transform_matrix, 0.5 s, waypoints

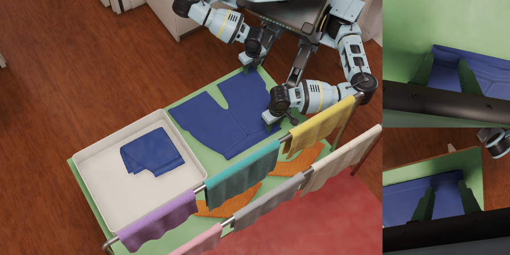R 361 -16 807, 0 -1 -100, -89 46 0, 41. L 564 200 805, 0 1 -100, 89 -45 0, 43. Base. Camera 1447 433 2372, -39 -29 -87, -53 85 -4
right matrix: -0.461 -0.888 -0.002 0.361 -0.887 0.461 -0.007 -0.016 0.007 -0.002 -1.000 0.807; gripper: 0.041
left matrix: 0.451 0.892 0.001 0.564 0.892 -0.451 0.010 0.200 0.010 -0.004 -1.000 0.805; gripper: 0.043
base: 0.000 0.000 0.000

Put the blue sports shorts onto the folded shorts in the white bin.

right matrix: -0.461 -0.887 -0.002 0.361 -0.887 0.461 -0.006 -0.017 0.006 -0.001 -1.000 0.800
left matrix: 0.451 0.892 0.003 0.566 0.892 -0.451 0.010 0.201 0.010 -0.002 -1.000 0.797; gripper: 0.040
